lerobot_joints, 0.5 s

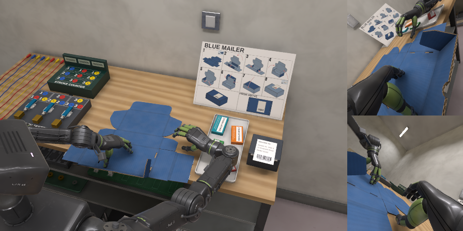R joints 55 20 -2 29 103 -89 -95, 625 -202 897, 25 76 -61, 18 58 79, 52, tips 15 14 124, 21 80 125, 4 81 125, -13 81 122, -27 83 109. L joints 77 32 -89 108 46 -61 51, 494 22 865, 7 0 -100, -83 55 -5, 96, tips 14 13 123, 21 -106 124, 4 -107 126, -13 -107 122, -28 -104 102. Torso joints 374. Base. Camera -247 -487 1868, 70 25 -67, 31 -95 -3
{"right_j1.pos": 55.1, "right_j2.pos": 20.1, "right_j3.pos": -2.4, "right_j4.pos": 28.6, "right_j5.pos": 103.1, "right_j6.pos": -88.8, "right_j7.pos": -95.5, "right_grip.pos": 54, "right_thumb_x.pos": 15.1, "right_thumb_y.pos": 13.6, "right_thumb_z.pos": 124.4, "right_index_x.pos": 21.1, "right_index_y.pos": 80.3, "right_index_z.pos": 125.1, "right_middle_x.pos": 4.1, "right_middle_y.pos": 80.7, "right_middle_z.pos": 125.0, "right_ring_x.pos": -12.5, "right_ring_y.pos": 81.2, "right_ring_z.pos": 121.7, "right_little_x.pos": -27.0, "right_little_y.pos": 82.9, "right_little_z.pos": 108.8, "left_j1.pos": 77.3, "left_j2.pos": 32.3, "left_j3.pos": -89.2, "left_j4.pos": 108.0, "left_j5.pos": 46.3, "left_j6.pos": -60.9, "left_j7.pos": 50.5, "left_grip.pos": 100, "left_thumb_x.pos": 13.6, "left_thumb_y.pos": 13.2, "left_thumb_z.pos": 122.5, "left_index_x.pos": 21.1, "left_index_y.pos": -105.7, "left_index_z.pos": 124.2, "left_middle_x.pos": 4.2, "left_middle_y.pos": -106.7, "left_middle_z.pos": 126.1, "left_ring_x.pos": -12.5, "left_ring_y.pos": -106.9, "left_ring_z.pos": 121.6, "left_little_x.pos": -28.1, "left_little_y.pos": -104.4, "left_little_z.pos": 102.2, "t1.pos": 373.8, "forward.pos": 0.0, "left.pos": 0.0, "turn_left.pos": 0.0}

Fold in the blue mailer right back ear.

{"right_j1.pos": 55.5, "right_j2.pos": 19.3, "right_j3.pos": -2.6, "right_j4.pos": 27.9, "right_j5.pos": 102.8, "right_j6.pos": -88.5, "right_j7.pos": -95.8, "right_grip.pos": 54, "right_thumb_x.pos": 15.2, "right_thumb_y.pos": 13.1, "right_thumb_z.pos": 124.5, "right_index_x.pos": 21.1, "right_index_y.pos": 80.5, "right_index_z.pos": 125.1, "right_middle_x.pos": 4.2, "right_middle_y.pos": 80.4, "right_middle_z.pos": 125.4, "right_ring_x.pos": -12.6, "right_ring_y.pos": 81.4, "right_ring_z.pos": 121.7, "right_little_x.pos": -27.2, "right_little_y.pos": 83.0, "right_little_z.pos": 108.8, "left_j1.pos": 73.2, "left_j2.pos": 34.1, "left_j3.pos": -91.9, "left_j4.pos": 115.5, "left_j5.pos": 26.0, "left_j6.pos": -62.3, "left_j7.pos": 59.1, "left_grip.pos": 100, "left_thumb_x.pos": 18.2, "left_thumb_y.pos": 10.4, "left_thumb_z.pos": 123.7, "left_index_x.pos": 21.1, "left_index_y.pos": -105.7, "left_index_z.pos": 124.2, "left_middle_x.pos": 4.8, "left_middle_y.pos": -110.7, "left_middle_z.pos": 125.0, "left_ring_x.pos": -12.5, "left_ring_y.pos": -106.9, "left_ring_z.pos": 121.5, "left_little_x.pos": -28.1, "left_little_y.pos": -104.4, "left_little_z.pos": 102.2, "t1.pos": 373.8, "forward.pos": 0.0, "left.pos": 0.0, "turn_left.pos": 0.0}
